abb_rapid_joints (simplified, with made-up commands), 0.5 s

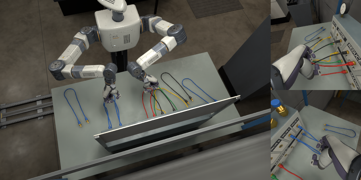R joints 104 40 -83 108 -102 103 -22, 562 -152 214, 38 44 -81, 17 -90 -41, 15, tips 17 26 106, 17 68 108, 6 43 74, -10 41 66, -21 39 60. L joints 125 13 -112 94 -83 103 2, 560 83 213, 47 -6 -88, 18 -97 16, 14, tips 17 -27 106, 17 -68 108, 6 -44 74, -10 -40 66, -21 -39 60. Torso joints 652. Base. Camera 983 -169 1350, -37 13 -92, 27 96 2
T_ROB_R: MoveAbsJ [103.6,39.7,-82.7,108.2,-102.0,103.2,-21.6], v10, fine, tool0;
T_ROB_R: g_MoveTo 14.5;
T_ROB_R: Set_thumb [17.2,26.1,106.5];
T_ROB_R: Set_index [17.1,67.9,107.5];
T_ROB_R: Set_middle [6.2,43.3,74.0];
T_ROB_R: Set_ring [-9.6,40.7,66.2];
T_ROB_R: Set_little [-21.0,39.5,59.9];
T_ROB_L: MoveAbsJ [124.6,13.2,-112.2,93.7,-82.7,102.5,1.8], v10, fine, tool0;
T_ROB_L: g_MoveTo 14.1;
T_ROB_L: Set_thumb [17.2,-26.5,106.1];
T_ROB_L: Set_index [17.2,-67.6,107.7];
T_ROB_L: Set_middle [6.4,-43.7,73.8];
T_ROB_L: Set_ring [-10.1,-40.2,66.0];
T_ROB_L: Set_little [-21.4,-38.8,59.9];
Set_torso [652.4];
Set_base [0.0,0.0,0.0];

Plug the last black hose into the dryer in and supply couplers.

T_ROB_R: MoveAbsJ [103.6,39.4,-82.7,108.2,-102.0,103.3,-21.5], v300, fine, tool0;
T_ROB_R: g_MoveTo 14.6;
T_ROB_R: Set_thumb [17.2,26.0,106.5];
T_ROB_R: Set_index [17.1,67.7,107.4];
T_ROB_R: Set_middle [6.2,43.1,74.0];
T_ROB_R: Set_ring [-9.7,40.7,66.3];
T_ROB_R: Set_little [-20.8,39.5,60.0];
T_ROB_L: MoveAbsJ [124.6,13.4,-112.2,93.8,-82.8,102.4,1.7], v300, fine, tool0;
T_ROB_L: g_MoveTo 14.6;
T_ROB_L: Set_thumb [16.8,-26.3,106.2];
T_ROB_L: Set_index [16.9,-67.4,107.6];
T_ROB_L: Set_middle [6.4,-43.8,74.0];
T_ROB_L: Set_ring [-10.1,-40.1,65.8];
T_ROB_L: Set_little [-21.1,-38.8,59.9];
Set_base [-1.2,119.7,0.2];
